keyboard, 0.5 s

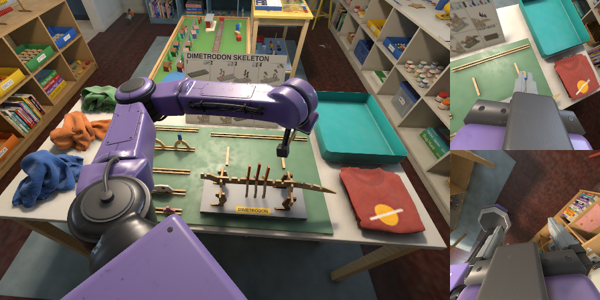R 654 297 -247, 0 100 0, 68 0 -74, 94. L 203 413 435, 37 76 53, 82 0 -57, 5. Base. Head 47 50. Camera 676, 0 77 64, 100 0 0

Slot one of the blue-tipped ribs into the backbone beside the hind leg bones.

L> a23 f19 s76 q21 x5
